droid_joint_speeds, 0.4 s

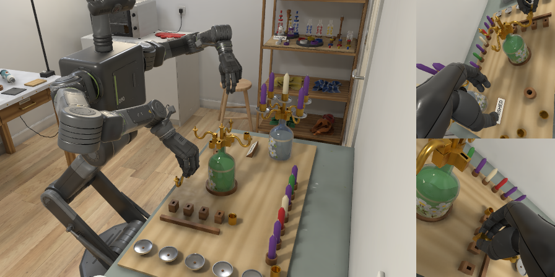R joints 101 48 -113 138 43 -77 99, 378 -148 915, 0 0 -100, 100 1 0, 5, tips 16 37 124, 21 59 125, 3 55 125, -13 54 122, -28 53 109. L joints 76 77 -54 123 100 -72 -4, 380 257 1057, 0 0 -100, -64 76 0, 47, tips 14 -16 124, 24 -78 125, 6 -77 125, -10 -40 66, -21 -39 60. Torso joints 287. Base. Camera 805 -1046 1571, -32 82 -48, 93 36 -2

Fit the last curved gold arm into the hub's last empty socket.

[0.41, -0.47, 0.38, -0.48, 0.79, -0.07, -0.27, 1.00, -0.003, 0.002, 0.001, 0.000, 0.000, 0.000, 0.000, 0.000, 0.000, 0.000, 0.000, 0.000, 0.000, 0.000, 0.000, -0.09, -0.02, 0.13, 0.00, -0.01, -0.05, 0.01, 0.52, 0.000, 0.000, 0.000, 0.000, 0.000, 0.000, 0.000, 0.000, 0.000, 0.000, 0.000, 0.000, 0.000, 0.000, 0.000, -0.006, 0.000, 0.000, 0.000]
